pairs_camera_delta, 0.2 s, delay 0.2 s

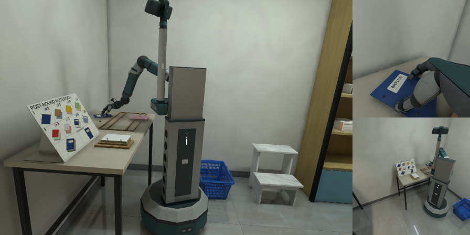R -627 -28 1809, -62 78 -12, -54 -31 78, 72, tips 16 1 125, 21 77 125, 4 100 125. Base. Camera 477, 6 -97 -25

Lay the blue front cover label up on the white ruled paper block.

position x=+7 y=-34 z=+11 rotation rx=+0.0 ry=+1.6 rz=+0.3 grip=-14 thumb thumb_x=-1 thumb_y=+10 thumb_z=+1 index index_x=+0 index_y=+0 index_z=+0 middle middle_x=+0 middle_y=-11 middle_z=+0 | base forward=+0 left=+0 turn_left=+0.0
